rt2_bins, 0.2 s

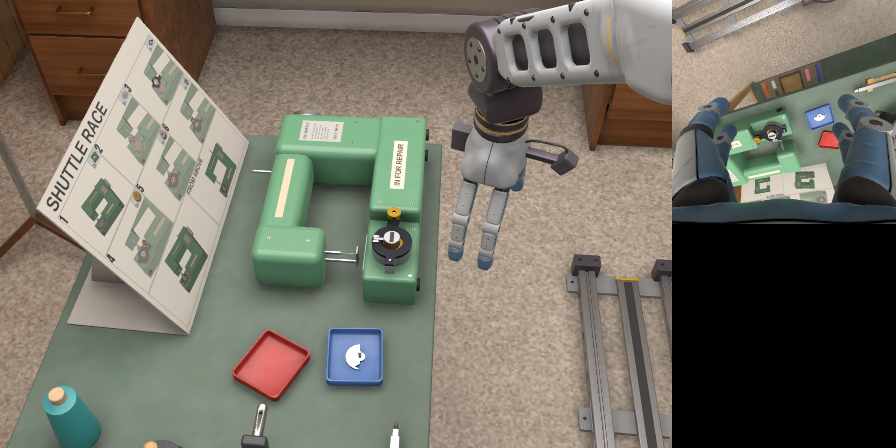R 478 -418 239, 0 0 -100, 29 96 0, 122, tips 18 -69 147, 18 69 147, -18 69 147, -18 -69 147. Base. Camera 550 275 999, 11 -65 -75, -99 -12 -4

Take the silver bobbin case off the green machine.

0 133 119 125 128 128 49 44 128 133 128 128 122 128 128 122 128 128 134 128 128 128 128
